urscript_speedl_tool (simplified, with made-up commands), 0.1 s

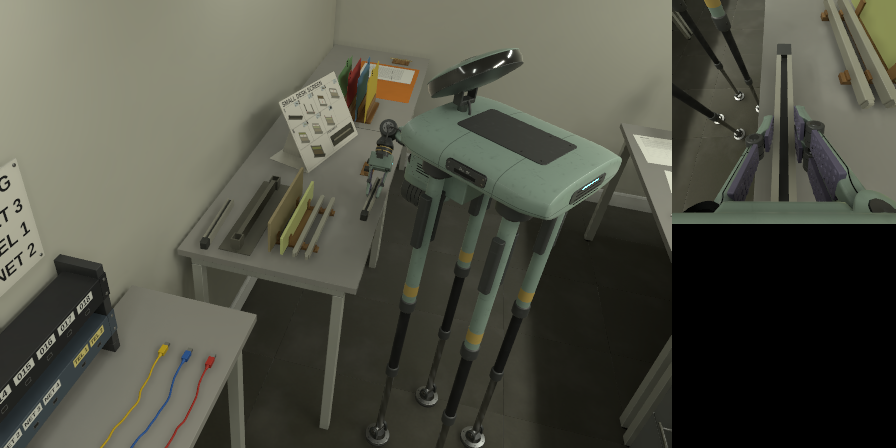R 227 1132 1754, -20 71 -67, -96 0 28, 24. Base. Camera 1188, 5 59 80, 100 -8 0

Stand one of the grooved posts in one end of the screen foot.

speedl(in_tool([0.167, 0.002, -0.168, 0.03, 0.05, 0.04]), a=5)
rq_move(228)
set_base([0.000, 0.000, 0.00])
